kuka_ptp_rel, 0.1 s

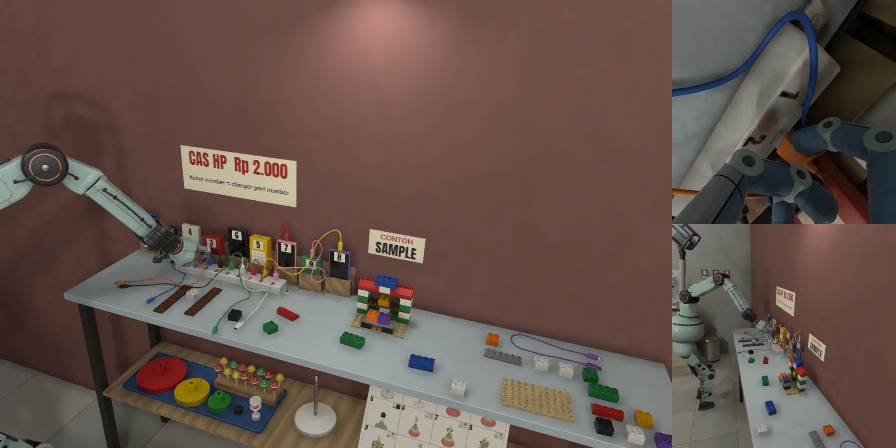R joints 50 53 83 95 31 -125, 526 -490 40, 72 -15 -68, 68 -5 73, 25, tips 0 27 98, 15 7 131, -15 8 131. Torso joints 282. Base. Camera -866 -1158 829, 91 13 -39, 15 -99 4

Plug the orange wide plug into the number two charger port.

PTP_REL {A1 -0.02, A2 0.09, A3 -0.15, A4 -0.08, A5 -0.02, A6 0.11}
GRIP(9.3)
